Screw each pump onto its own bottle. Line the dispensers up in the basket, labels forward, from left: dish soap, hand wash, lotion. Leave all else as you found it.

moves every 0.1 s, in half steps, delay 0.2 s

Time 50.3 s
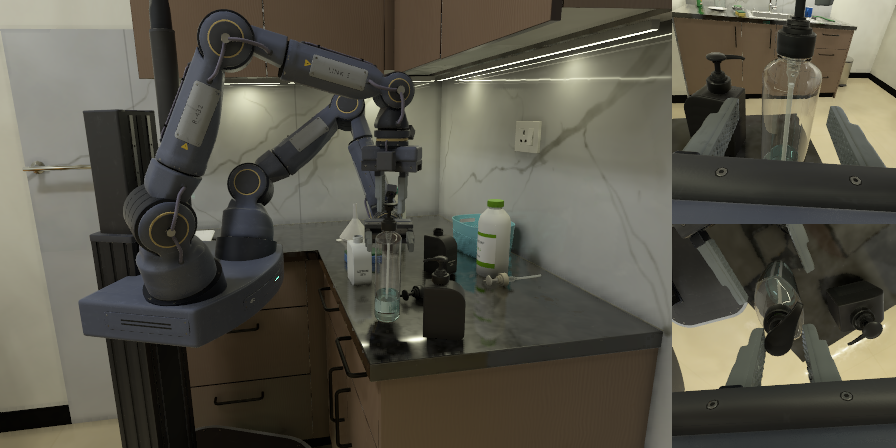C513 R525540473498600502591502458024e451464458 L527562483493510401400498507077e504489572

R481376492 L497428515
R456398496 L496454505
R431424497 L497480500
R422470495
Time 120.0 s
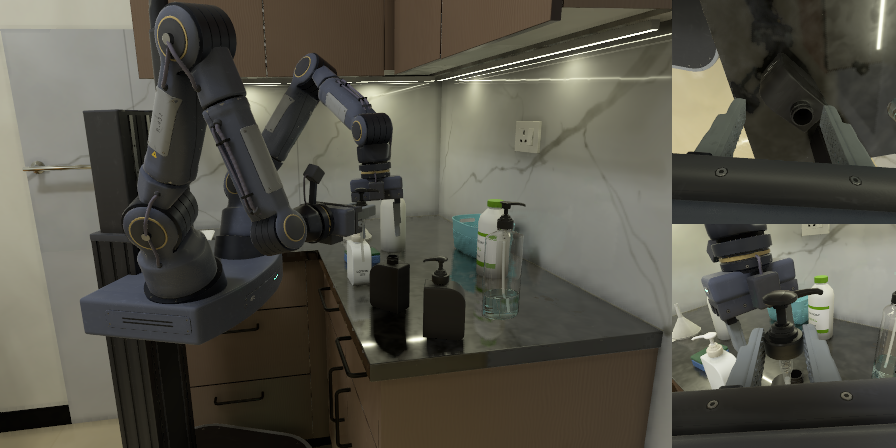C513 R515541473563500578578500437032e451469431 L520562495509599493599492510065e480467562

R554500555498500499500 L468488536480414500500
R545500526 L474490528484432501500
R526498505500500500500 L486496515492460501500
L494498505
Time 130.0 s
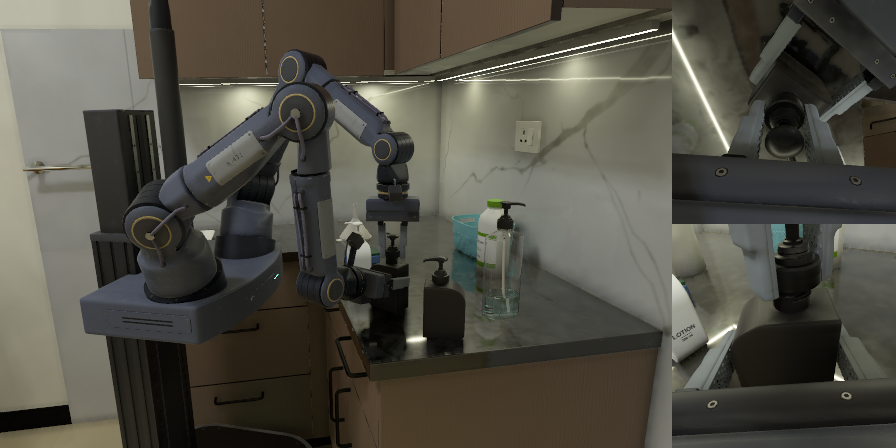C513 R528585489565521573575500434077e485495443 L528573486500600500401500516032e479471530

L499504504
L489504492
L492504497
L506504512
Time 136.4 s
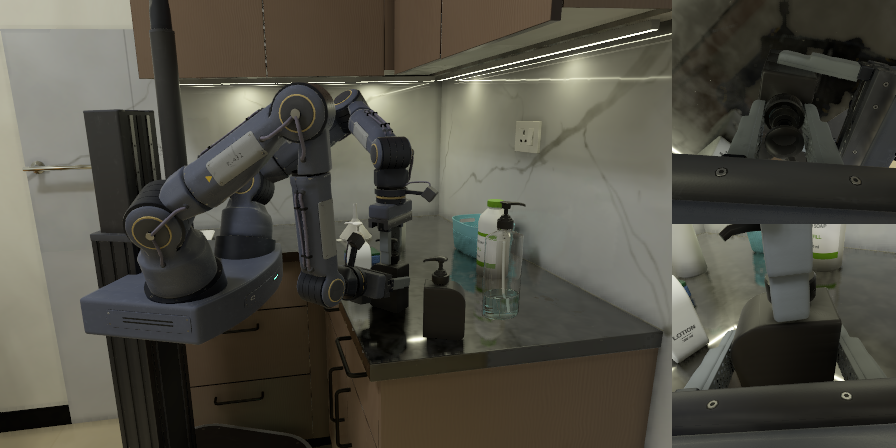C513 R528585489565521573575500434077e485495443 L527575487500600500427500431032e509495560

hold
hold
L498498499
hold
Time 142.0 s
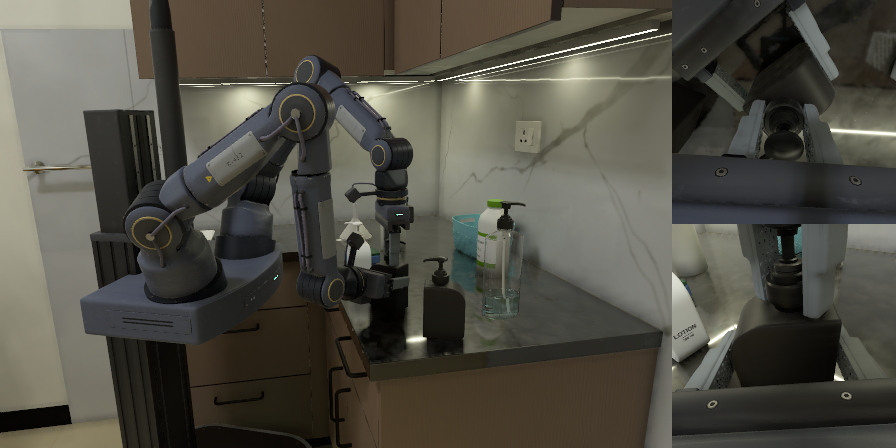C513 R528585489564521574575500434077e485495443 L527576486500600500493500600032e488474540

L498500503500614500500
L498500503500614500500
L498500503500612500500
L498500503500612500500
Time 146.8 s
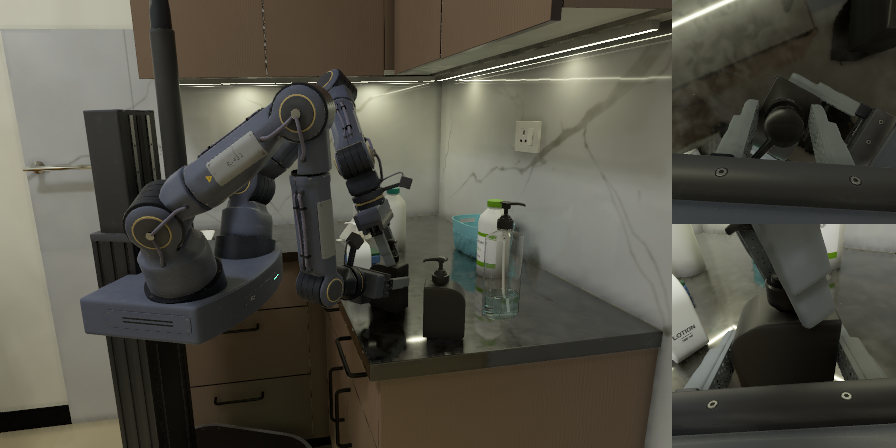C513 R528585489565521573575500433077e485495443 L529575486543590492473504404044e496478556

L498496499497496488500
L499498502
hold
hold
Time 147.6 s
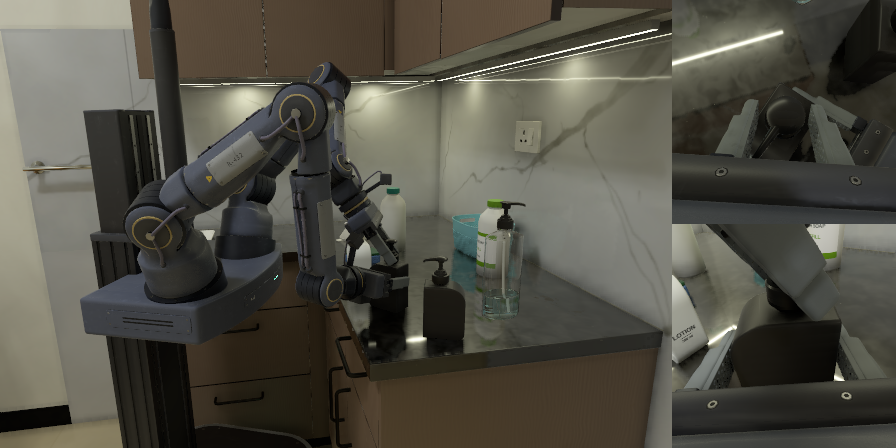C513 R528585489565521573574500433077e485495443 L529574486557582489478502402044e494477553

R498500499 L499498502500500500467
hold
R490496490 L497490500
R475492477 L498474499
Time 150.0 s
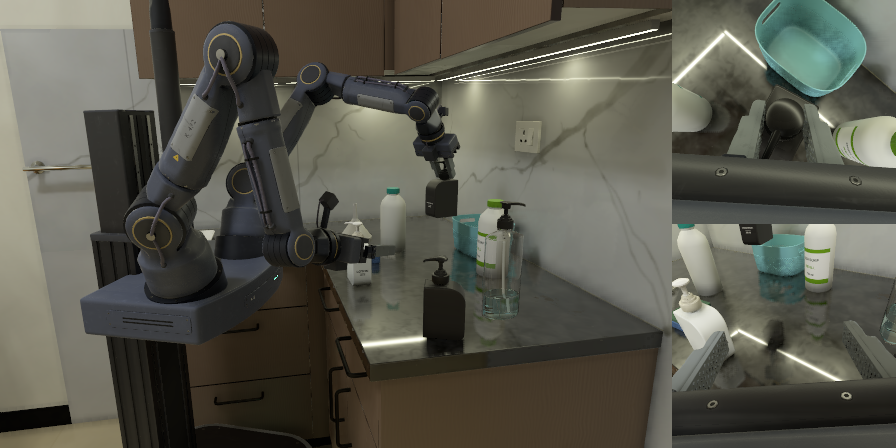C513 R516563476565521573574500433101e462474435 L579539571535582545578502437032e490477577

L538518546501478498500
hold
L500498503
L497496498
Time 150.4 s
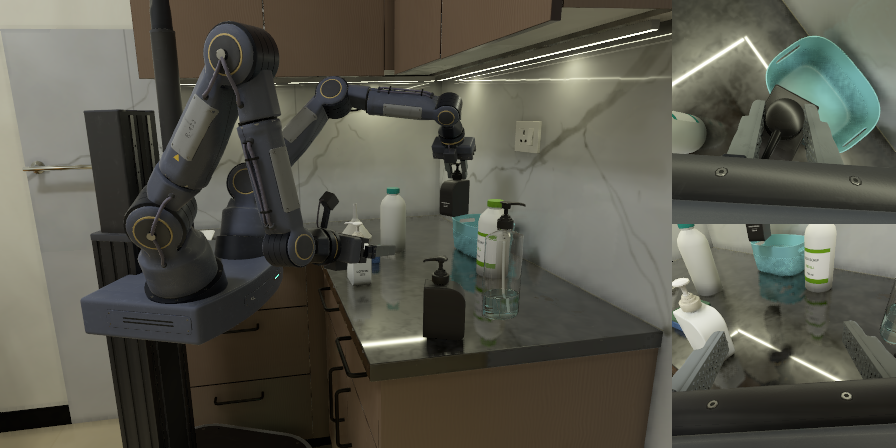C513 R516563476565521573574500433101e462474435 L589543585526582551588502453032e499484575

hold
hold
hold
L498498499500504500500
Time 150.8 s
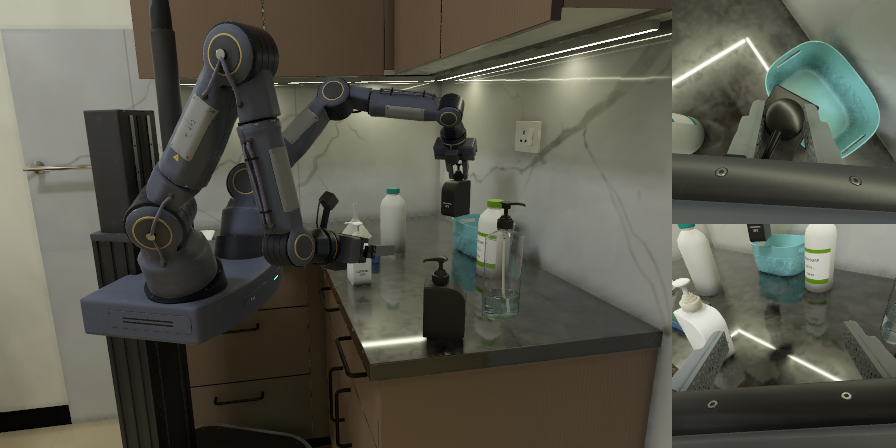C513 R516563476565521573574500433101e462474435 L589542585526582551588502453032e499484575

L510498500499528502500
L523498502498552503500e484498538
L542498507499560502500
L557498510501552498500
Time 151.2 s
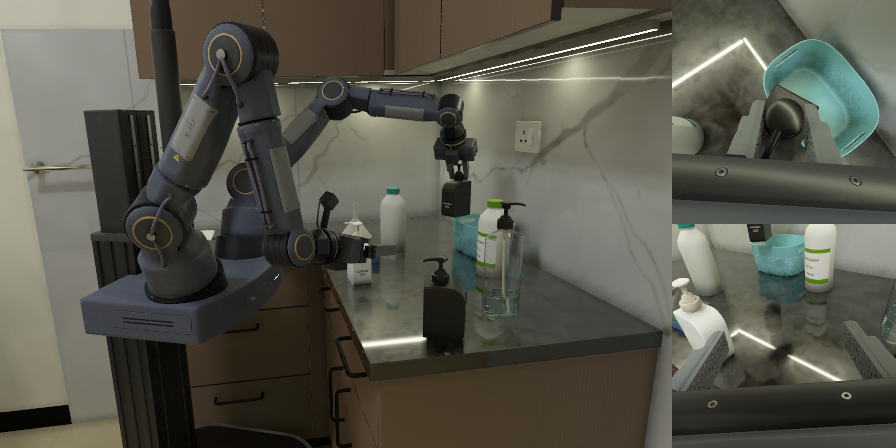C513 R516563476565521573574500433101e462474435 L590543584529582549584502446032e498484576

L572500511501530498500
L575500513
L566510512
L550520510
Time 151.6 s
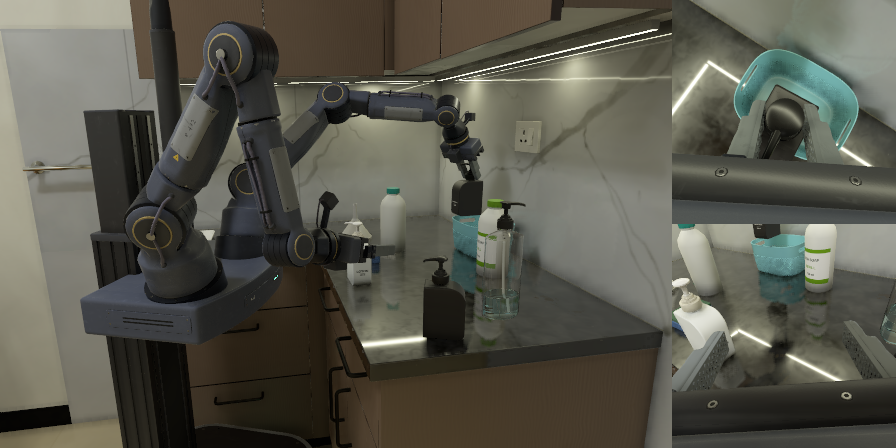C513 R516563476565521573574500433101e462474435 L602543587544582536561503421032e499488581

L528532506
L506542502
L497554500
L496564499
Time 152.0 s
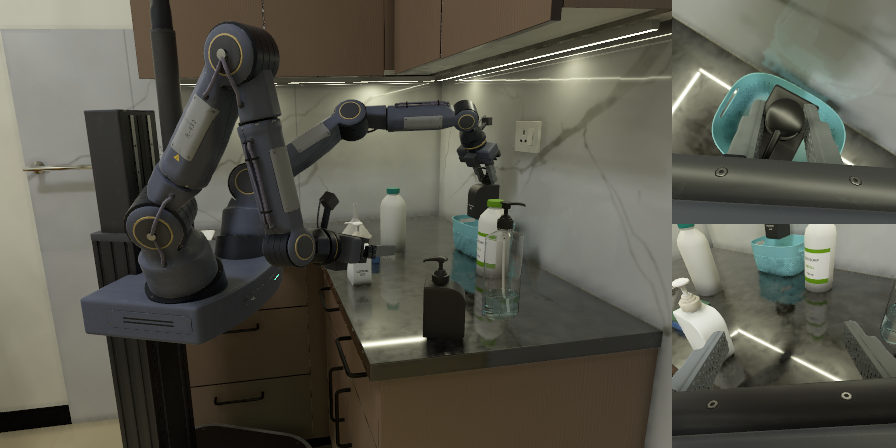C513 R516563476565521573574500433101e462474435 L613549589544582536561503421032e509500577

L496568499
L497566500
L497560498
L497550498
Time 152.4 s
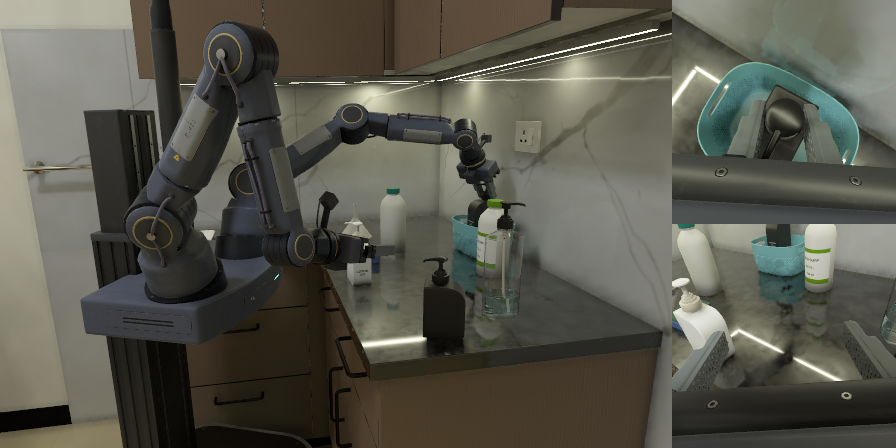C513 R516563476565521573574500433101e462474435 L613561589544582536561503421032e510502579

L496536499
L497522500
hold
hold
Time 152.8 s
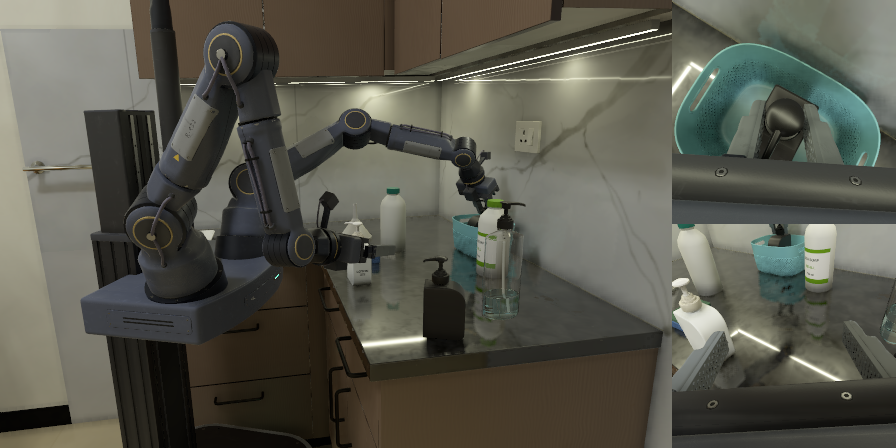C513 R516563476565521573574500433101e462474435 L613572589544582536561503421032e512505579

hold
L498500499500502500510
L498500499500502500507
hold
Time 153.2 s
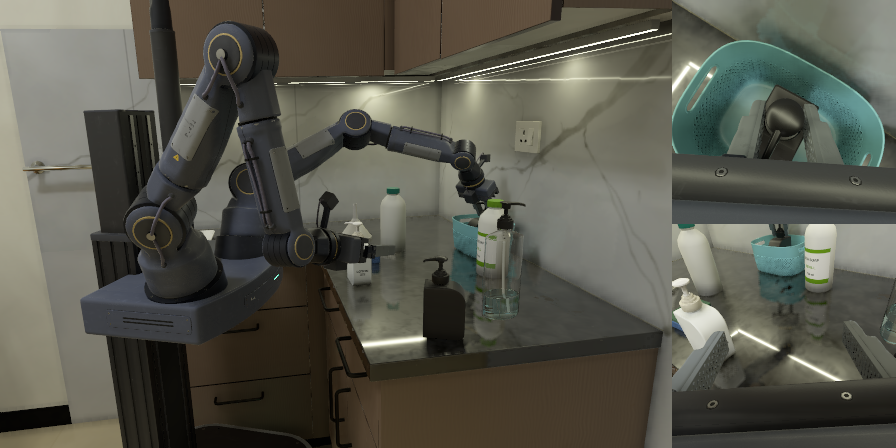C513 R516563476565521573574500433101e462474435 L613573589544582536561502421032e512505579

hold
L491488496
L481468486e488480506
L471446479
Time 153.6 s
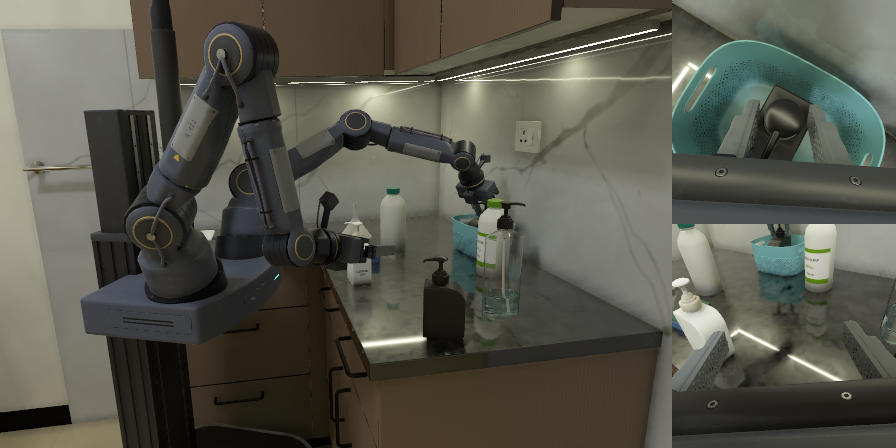C513 R516563476565521573574500433101e462474435 L613573589544582536560502420042e512506579

L463434473
L455434464499496502500
L441444456498488503500
L421460446496480502500
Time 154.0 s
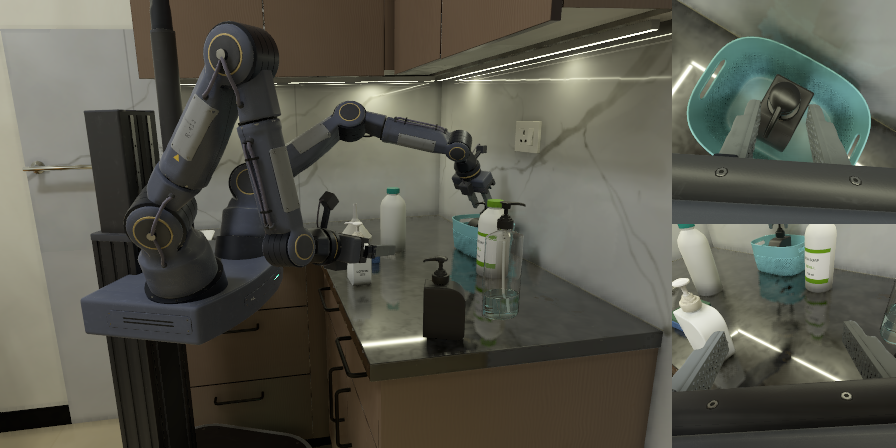C513 R516563476565521573575500433101e462474435 L607563584545582536560502420039e505495580

L402480437495470504500
L388494429495464504500
L383498426495460504500
L385498427495460504500
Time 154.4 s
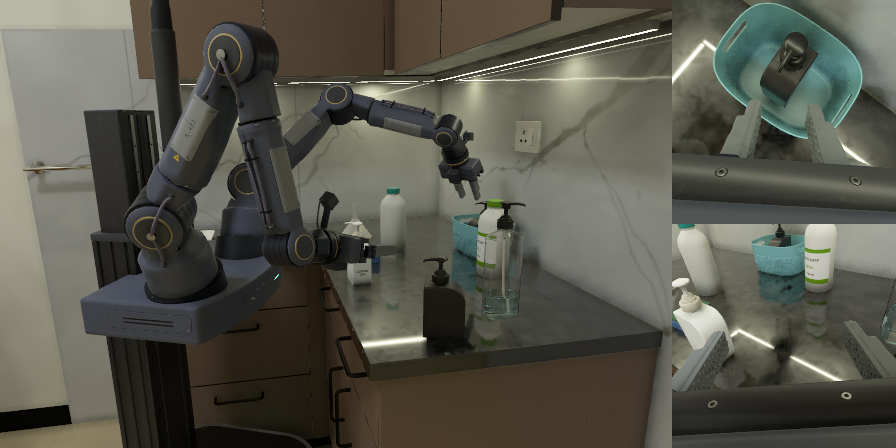C513 R516563476565521573575500433101e462474435 L590556572537584540573501431039e497483576

L386498428495458504500
L385500427498456503500
L383498426500456503500e489484472
L383498426502458501500
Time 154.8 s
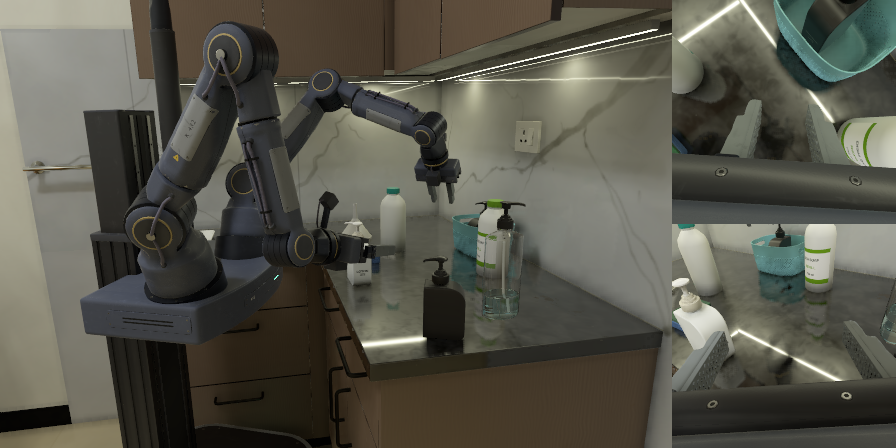C513 R516563476565521573575500433101e462474435 L570556559525586545587500451039e492478572

L383498426502456501500
L385498427502456501500
L385498427504460501500
L385496427506462502500
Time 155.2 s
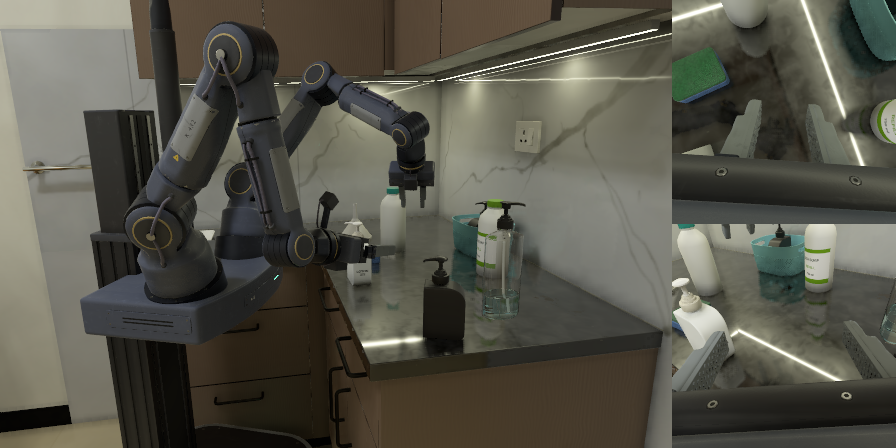C513 R516563476565521573575500433101e462474435 L543555542508585552599501484039e489473564

L381498422507460500500
L400506433506464499500
L429520455504474501500
L459524475502486501500
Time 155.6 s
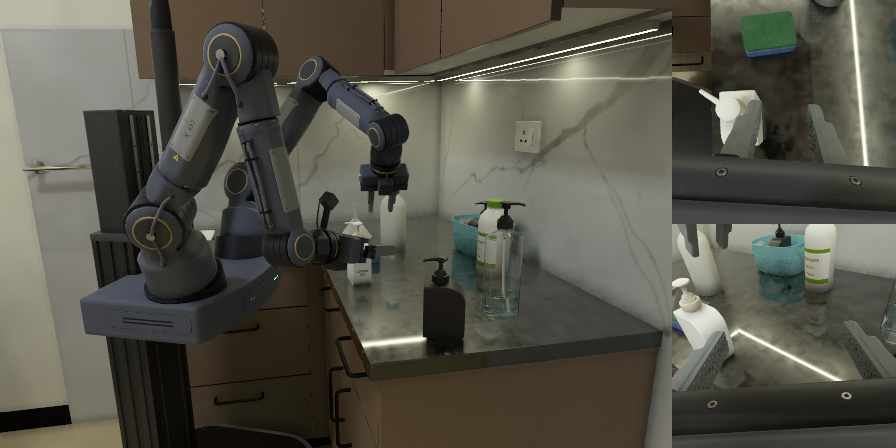C513 R516563476565521573574500433101e462474435 L520555527494583556599500511039e488472554

L481516488
L494502498500498500500
L497498500
hold
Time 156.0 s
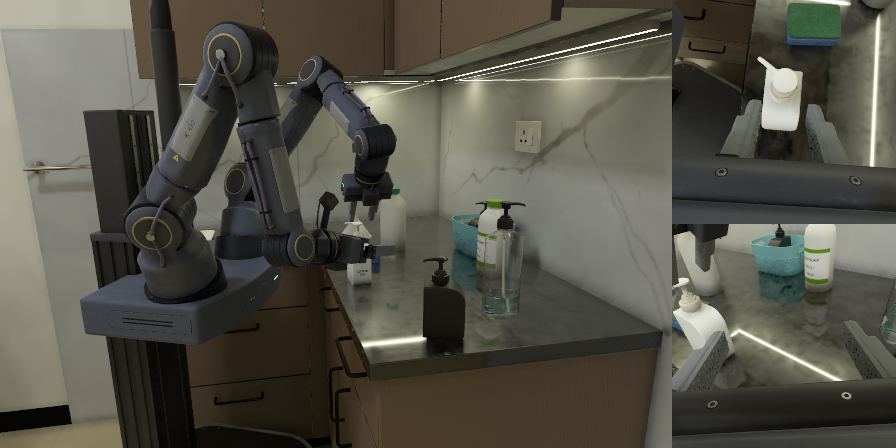C513 R516563476565521573574500433101e462474435 L513559522489582556598500520039e489473551

L498508506499500502509
L496522515499502502500
L495538526
L493546532
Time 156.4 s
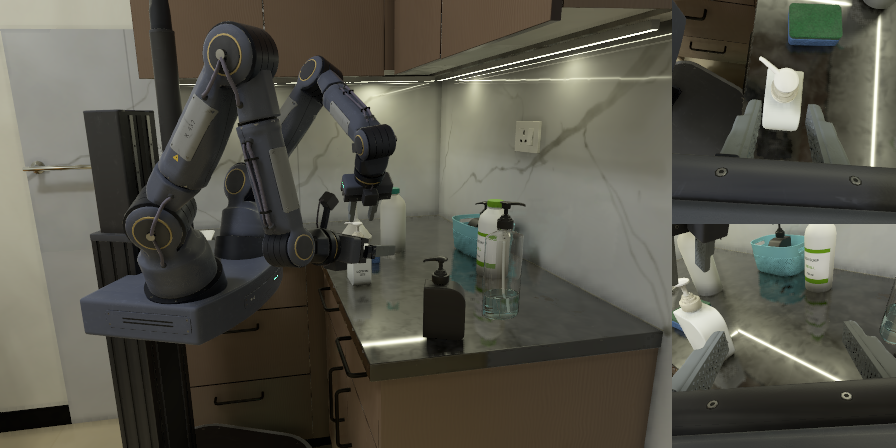C513 R516563476565521573574500433101e462474435 L512560523488582556598500520039e489473552

L492546534
L493542530
L494536525
L494524518
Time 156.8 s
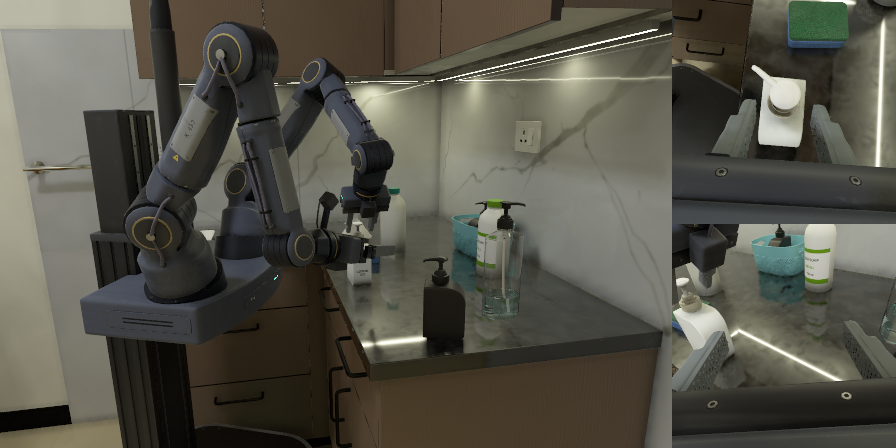C513 R516563476565521573574500433101e462474435 L511569529488582556598501519048e491474554

L496514512
hold
hold
hold
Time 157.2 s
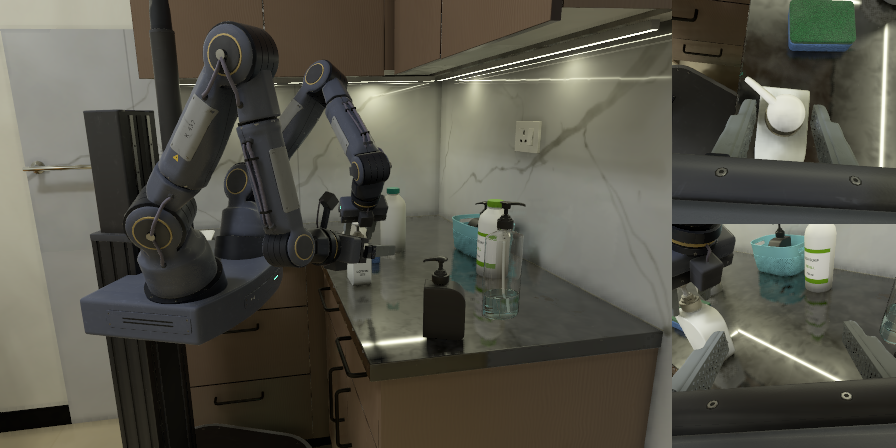C513 R516563476565521573574500433101e462474435 L511574533488582556598501519048e492475554

L497498500500502500460
L497498500500502500460
L497498500500500500460
L499500502500500500460
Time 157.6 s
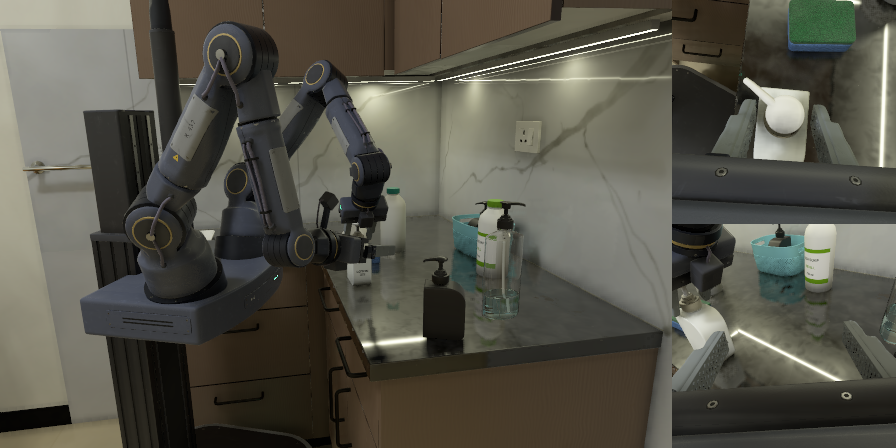C513 R516563476565521573574500433101e462474435 L511574533489582556598501519048e492475554

L499500502500500500468
hold
L499488502
L500468503
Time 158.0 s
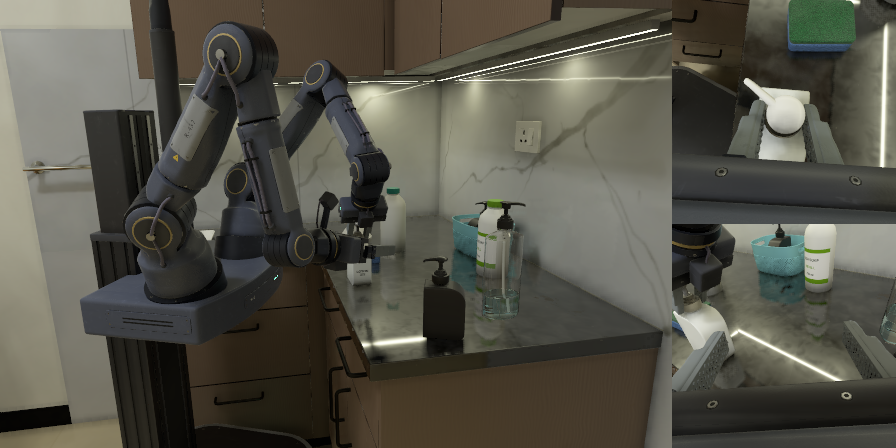C513 R516563476565521573574500433101e462474435 L511574533489582556598501519032e492475554

L519448512498506499500
L549438529498516499500
L574438545501524498500
L588442556501530498500
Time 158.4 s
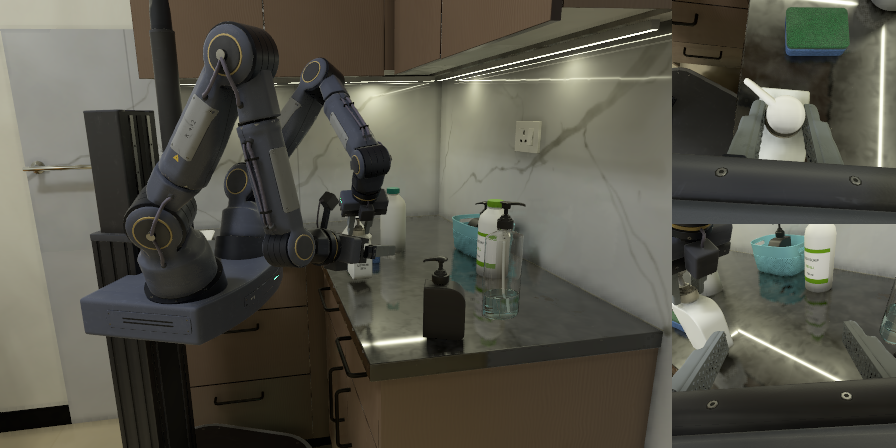C513 R516563476565521573575500433101e462474435 L513567534490582556599501516032e488472558

L596448559501534498500
L596450559500536500500
L597450557500540500500
L597452557501544498500e494500535
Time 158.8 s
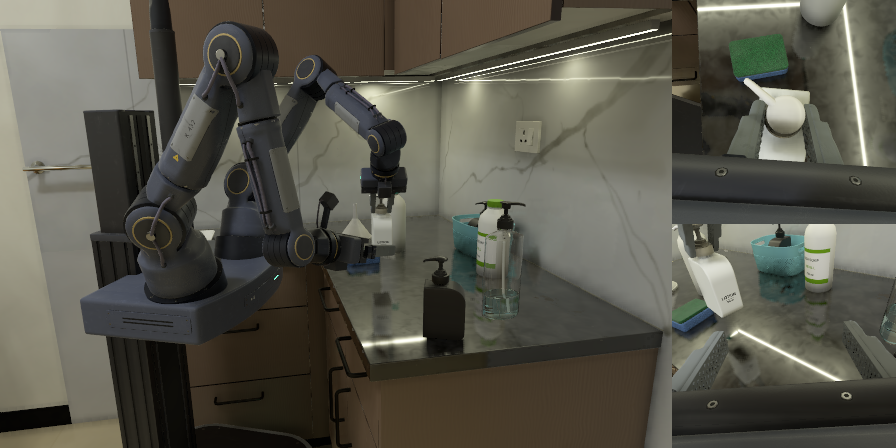C513 R516563476565521573574500433101e462474435 L530557544501582557600500497032e485471564

L600456557501550498500
L605462556501556498500
L607470550500558500500
L614478545498556499500
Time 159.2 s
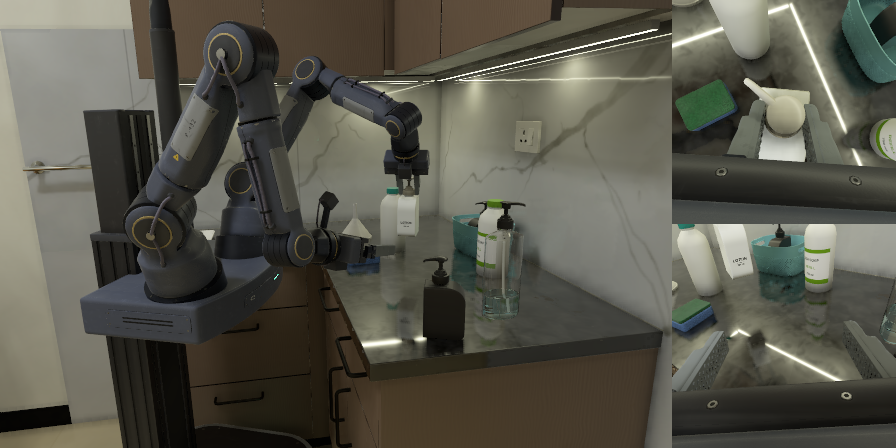C513 R516563476565521573574500433101e463474435 L553546557521582553593501463032e483470573

L614488537500550497500
L618494533500548497500
L605496526501540498500
L591496522500534500500
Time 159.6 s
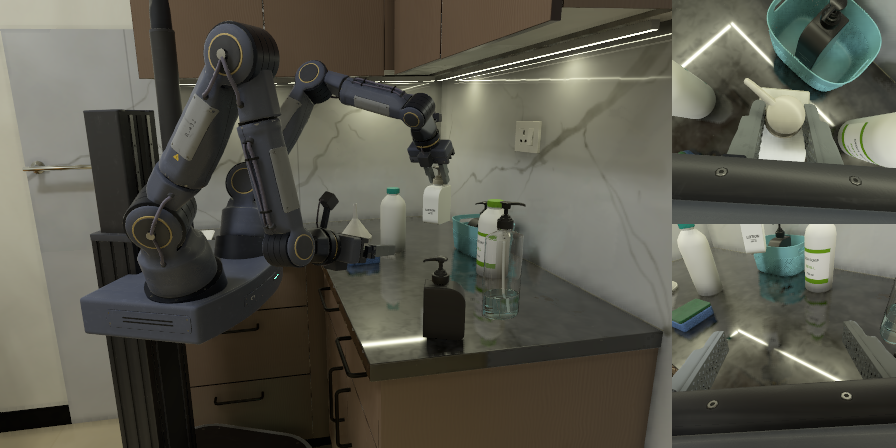C513 R516563476565521573574500433101e463474435 L576543567539582542572501431032e487475577

L558498513498522499500
L526498505
hold
hold
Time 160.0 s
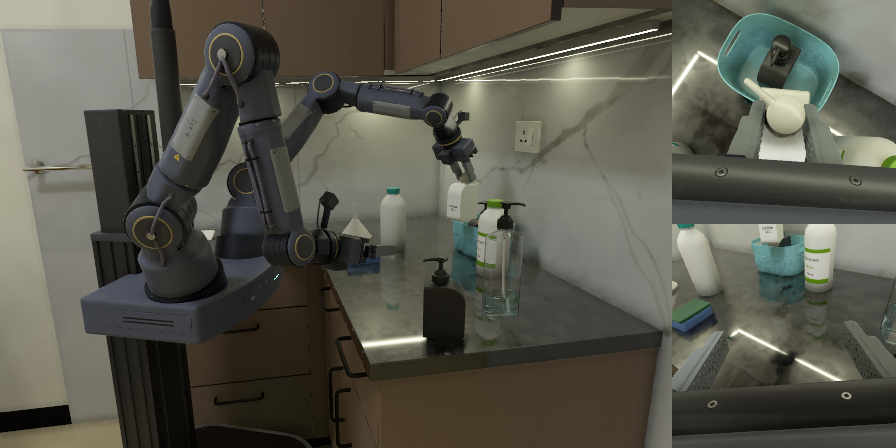C513 R516563476565521573574500433101e463474435 L592542571546582533557501418032e493480579

hold
hold
L497498498
L496498495
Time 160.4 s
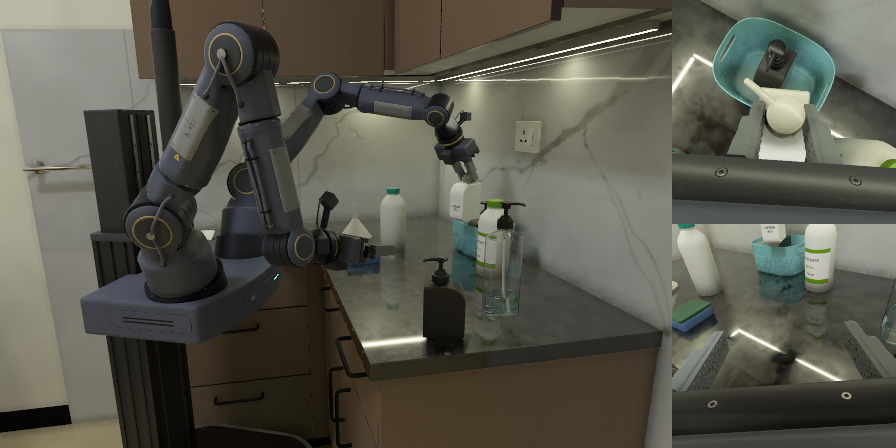C513 R516563476565521573574500433101e463474435 L593542571547582532557500418032e493480579

hold
hold
hold
L511496496500528500500
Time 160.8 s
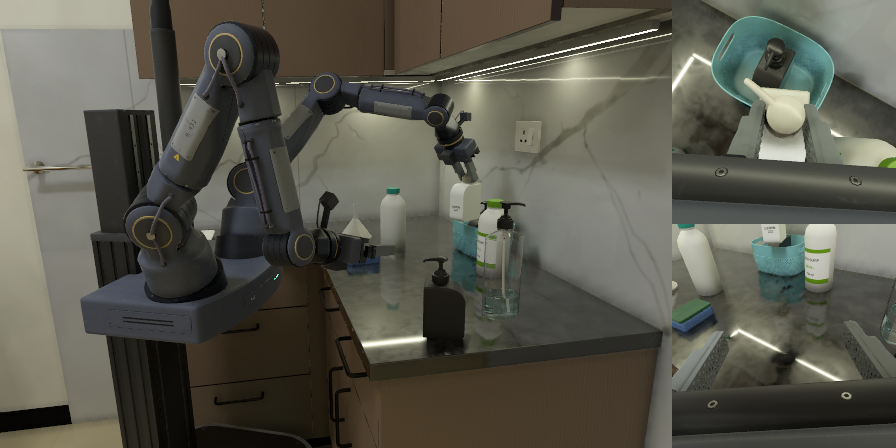C513 R516563476565521573574500433101e463474435 L593543571547582532557500418032e493480579

L525496493500554500500
L543496502501554498500
L560498507502540497500
L573500512501522498500
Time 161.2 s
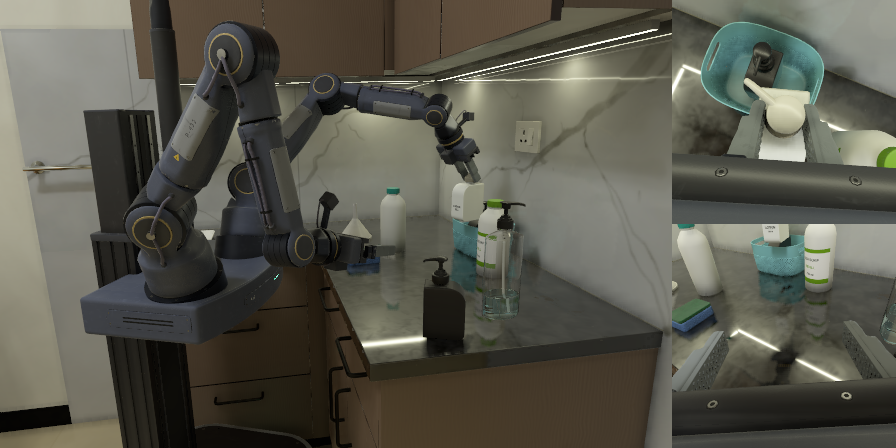C513 R516563476565521573575500433101e463474435 L597543570553582521536501407032e493482583

L572500516
L561510515
L542522511
L520534507
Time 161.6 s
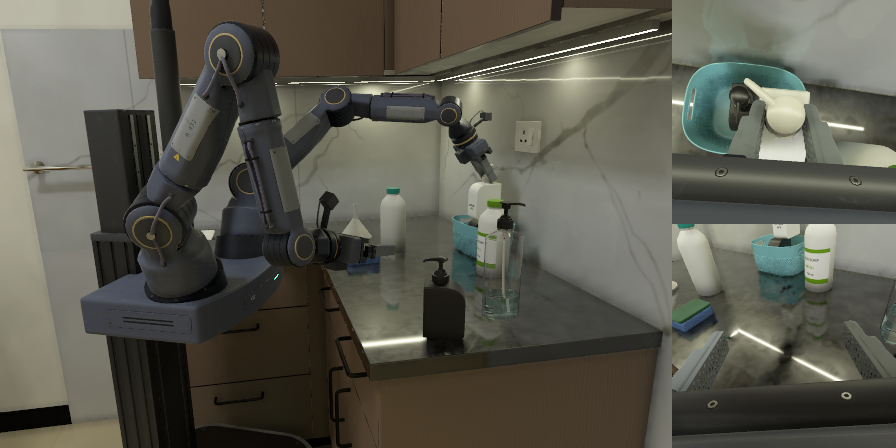C513 R516563476565521573574500433101e463474435 L612543573555582514523501403032e503493582

L505544504
L497556500e506520512
L496562499
L494566501
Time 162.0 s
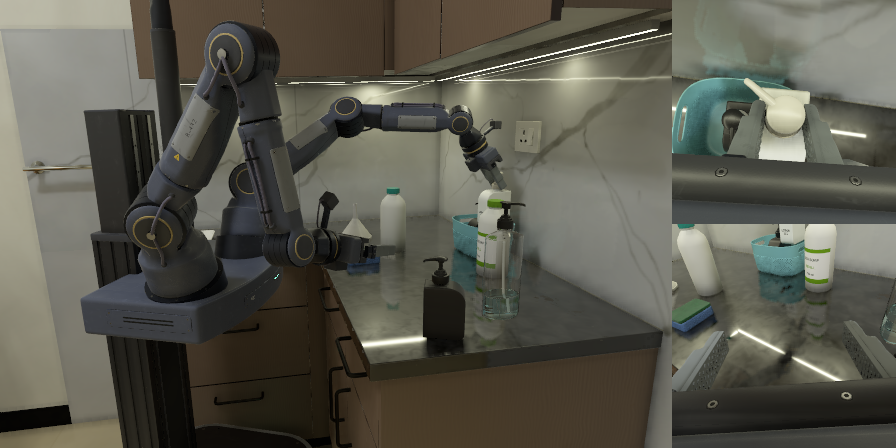C513 R516563476565521573574500433101e462474435 L616552574556582514523501403032e506498582

L496562505
L496558505
L496550502
L496536502
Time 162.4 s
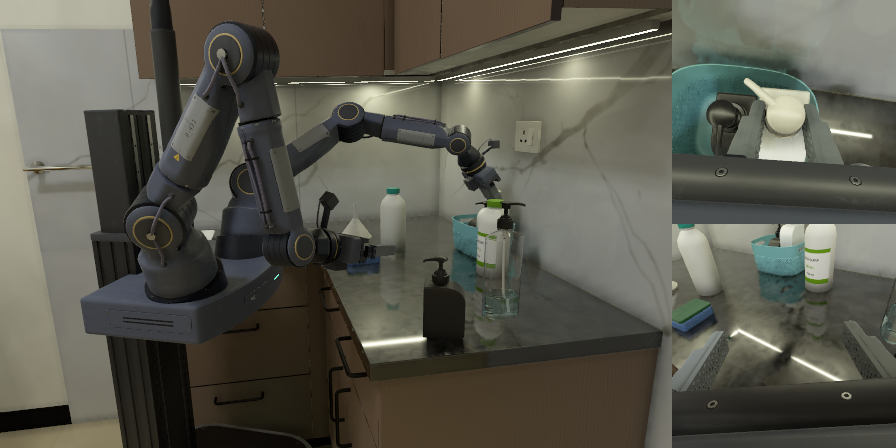C513 R516563476565521573574500433101e462474435 L616566575556582514523501403032e508502584

L496522499
hold
hold
hold
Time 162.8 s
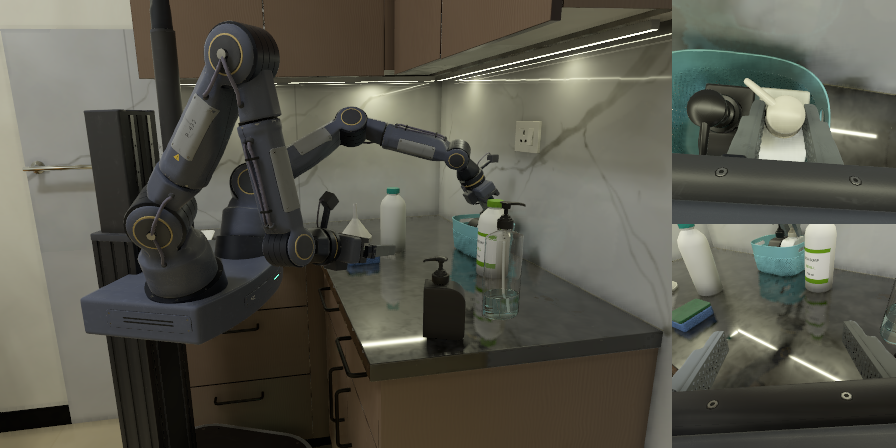C513 R516563476565521573574500433101e462474435 L616573575556582514523501403032e509503584

L498500499500500500510
L498500499500500500507
hold
hold
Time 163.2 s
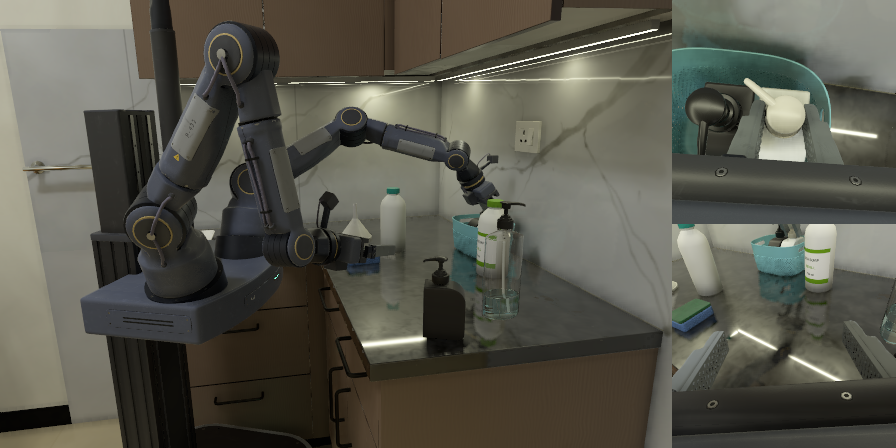C513 R516563476565521573574500433101e462474435 L616573575556582514523501403032e509504584

L496494499
L486480499
L474462495
L464448491
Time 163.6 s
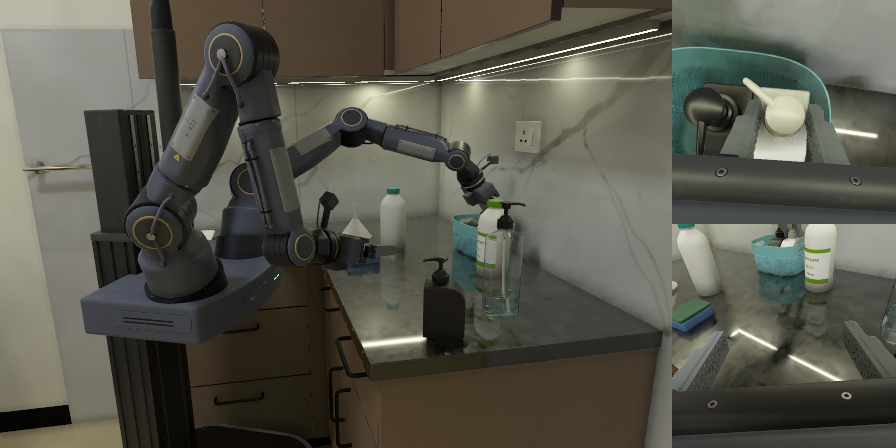C513 R516563476565521573574500433101e462474435 L615573575556582514523501403039e508502584

L458440489
L454440488
L448442489
L430446488
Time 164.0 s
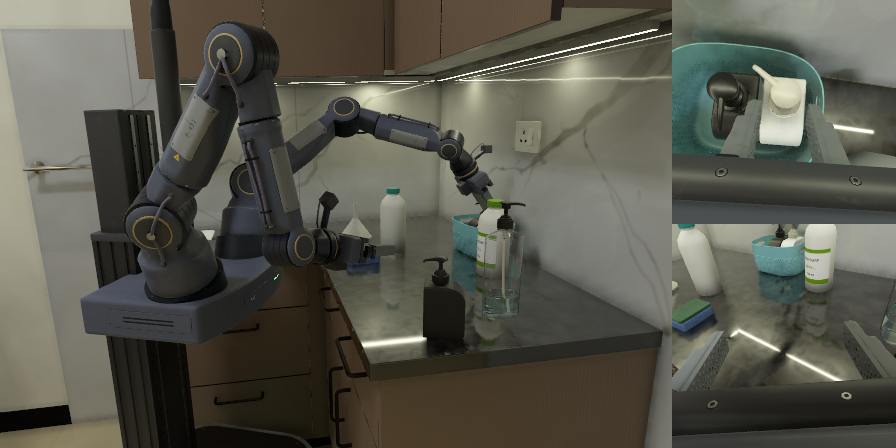C513 R516563476565521573575500433101e462474435 L608562573556582514523501403039e501492585

L407448488
L394452489
L391456489
L391458489
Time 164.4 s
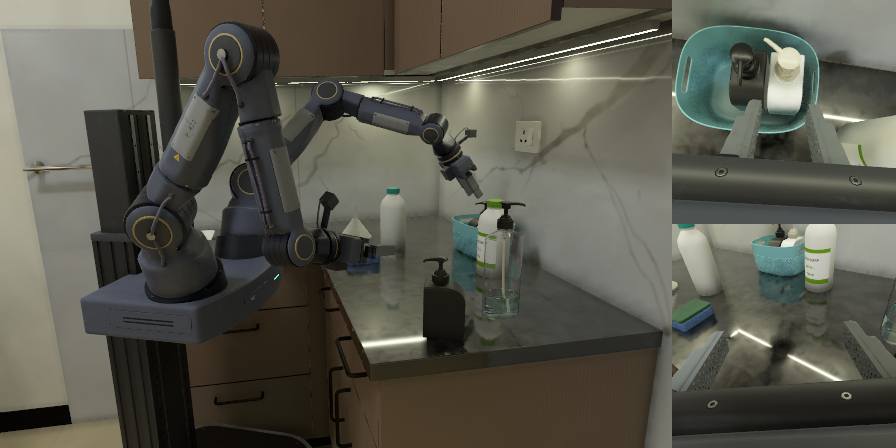C513 R516563476565521573575500433101e462474435 L593552571556582514523501403039e486478587

L396460490
L408464489
L429472492
L461484496
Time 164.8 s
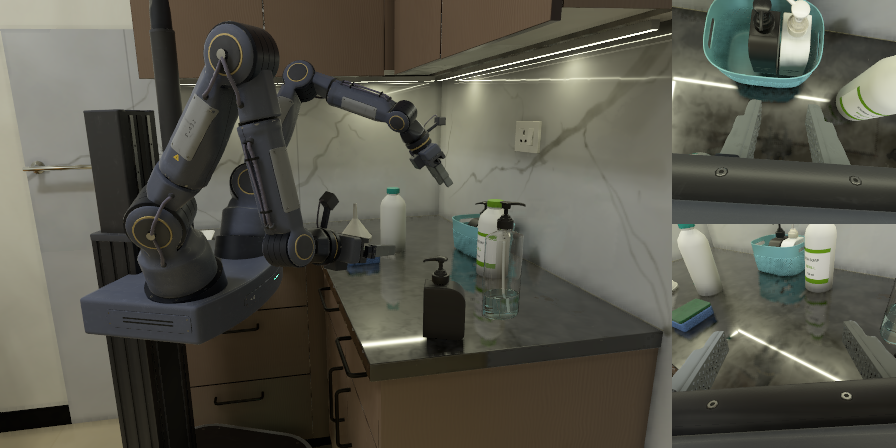C513 R516563476565521573575500433101e463474435 L574544569556581514523501403039e471469587

hold
L497498500
hold
hold
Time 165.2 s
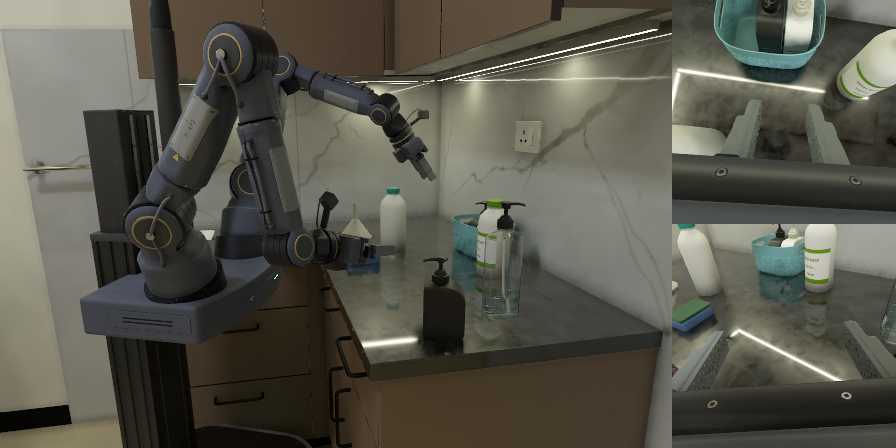C513 R516563476565521573574500433101e463474435 L564541568556582514523501403039e463466586

hold
hold
L499498502
hold
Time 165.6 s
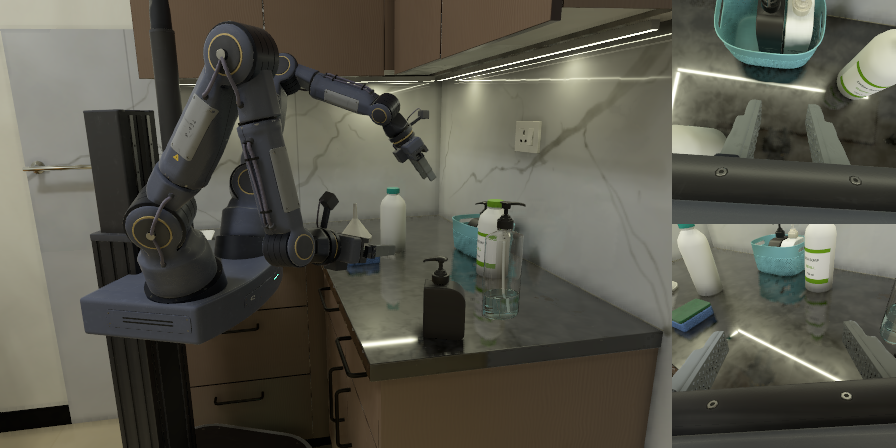C513 R516563476565521573574500433101e463474435 L564540568556582514523501403039e462466586

hold
hold
B500499495
B499495482
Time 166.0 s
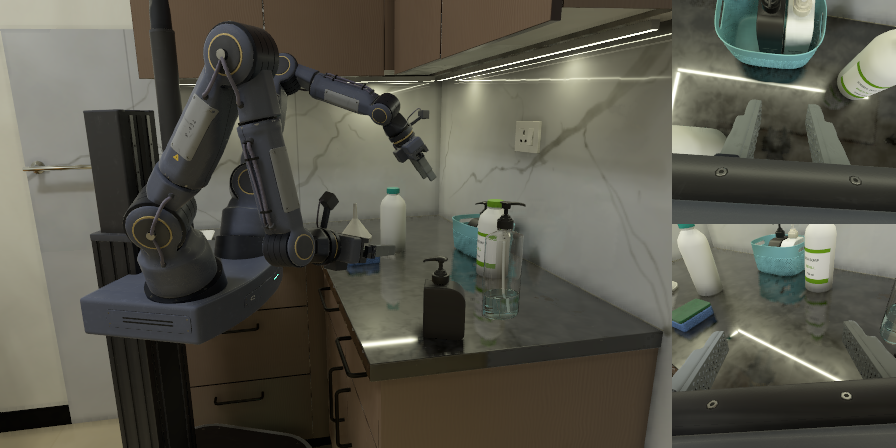C513 R516563476565521573574500433101e463474435 L564540569556582514523501403039e462466587

B498490464
B497485448
B496482439
B496482437
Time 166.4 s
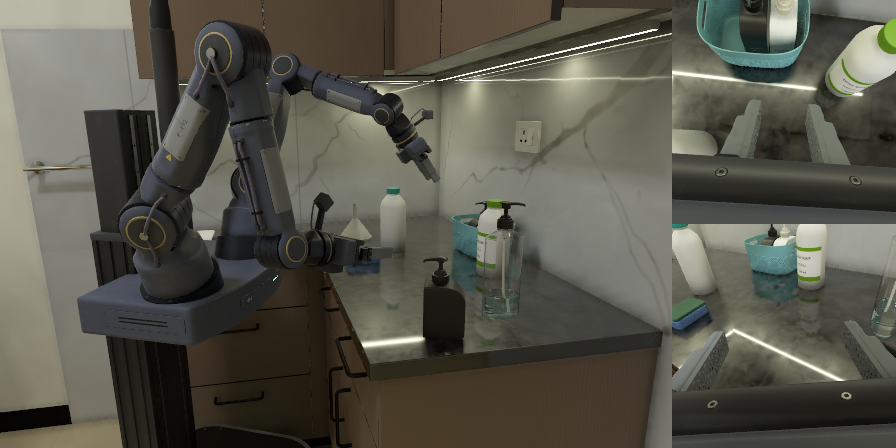C513 R512563467570521568570500428101e454474428 L567541556557582510516501401039e468466578

B496484444
B497488456
B499493474
B500499487
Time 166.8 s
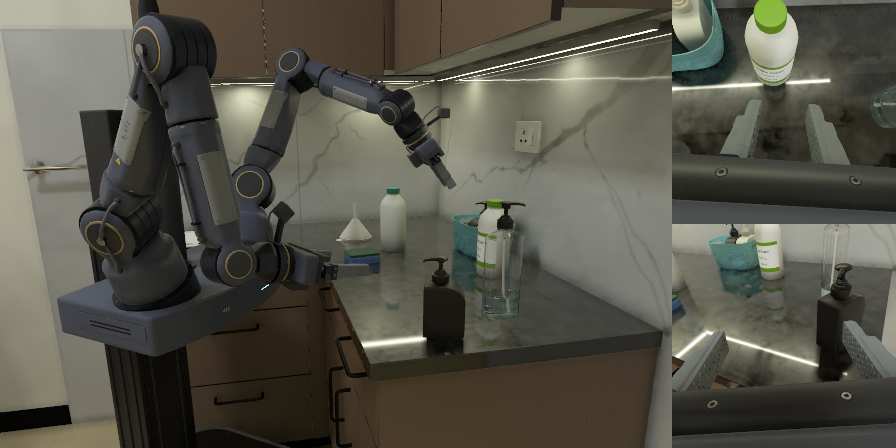C513 R500563444581521555556500417101e437474416 L569540522557582500499501400039e475466562

B500504482
B500508465
B501512448
B501514438
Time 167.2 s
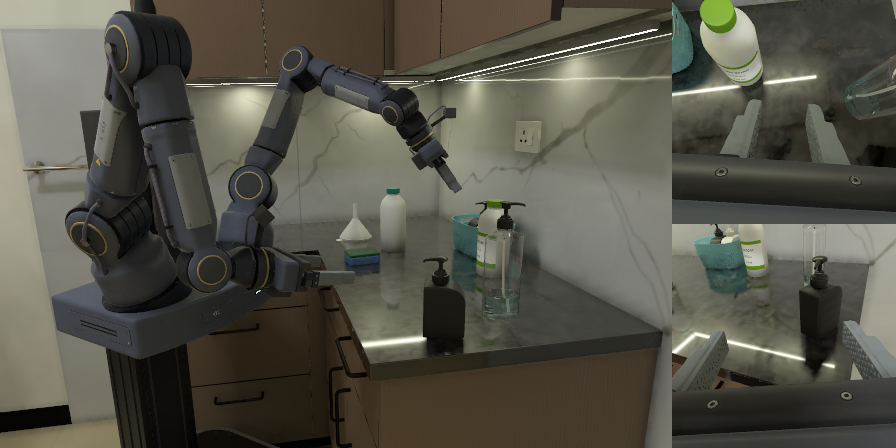C513 R497563439583521551553500415101e434474415 L570540514557582498495501400039e477466560

B502514437
L498498501 B501512442
B501510453
B500506470
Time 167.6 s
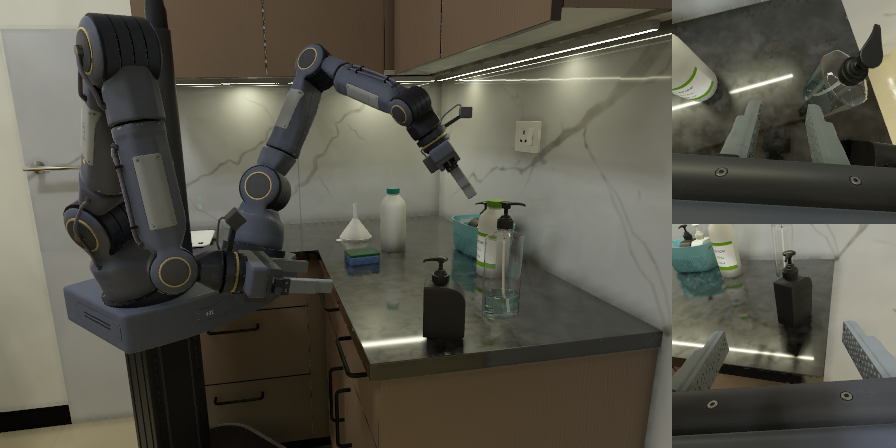C513 R488563429591521535536500407101e420474417 L573540489556582487476501403039e492466550

hold
hold
hold
hold
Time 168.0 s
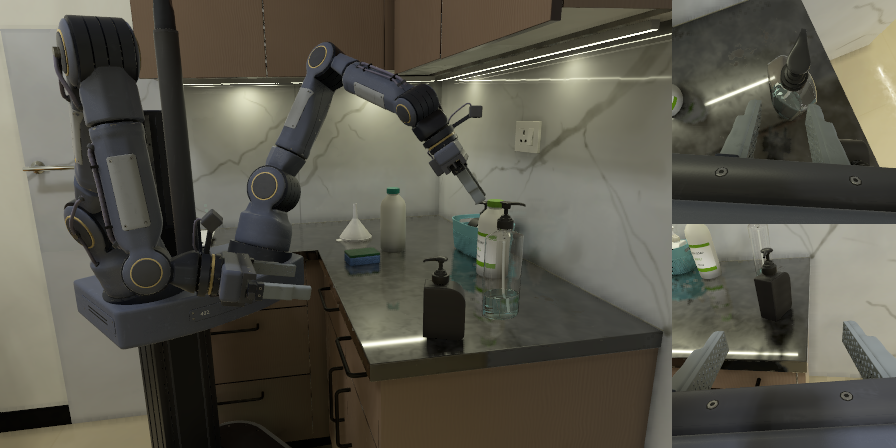C513 R483563425594521528529500404101e416474417 L573540478555582483469501405039e495466547

L487508487503498514521
L477516472507498531500
L466524457512498543500
L459526450513498549500
